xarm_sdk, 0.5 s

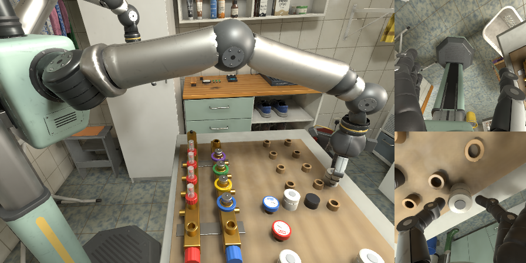R 436 -800 50, 0 0 -100, 100 4 1, 49, tips 0 -34 145, 23 102 129, 0 33 146, -23 103 129. L 408 -47 239, 0 0 -100, 0 -100 0, 126, tips 0 76 145, 23 -74 147, 0 -74 147, -23 -74 147. Base. Camera -152 -726 482, 70 49 -52, 56 -83 -4
right.set_servo_cartesian([436.5, -799.8, 50.3, 179.7, -0.2, 92.3])
right.set_gripper_position(332)
right.move_thumb(0.0, -34.4, 144.7)
right.move_index(23.0, 102.4, 129.2)
right.move_middle(0.0, 32.6, 146.3)
right.move_ring(-23.0, 102.6, 129.2)
left.set_servo_cartesian([408.5, -47.2, 238.7, -179.9, 0.1, 0.0])
left.set_gripper_position(850)
left.move_thumb(0.0, 75.7, 144.9)
left.move_index(23.0, -74.1, 146.5)
left.move_middle(0.0, -74.1, 146.5)
left.move_ring(-23.0, -74.1, 146.5)
base.move(0.0, 0.0, 0.0)

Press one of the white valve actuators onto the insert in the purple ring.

right.set_servo_cartesian([436.3, -799.3, 46.9, 179.6, -0.2, 92.2])
right.set_gripper_position(331)
right.move_thumb(0.0, -34.6, 144.7)
right.move_index(23.0, 102.4, 129.1)
right.move_middle(0.0, 32.8, 146.3)
right.move_ring(-23.0, 102.5, 129.3)
left.set_servo_cartesian([408.4, -46.9, 238.7, -179.8, 0.1, 0.0])
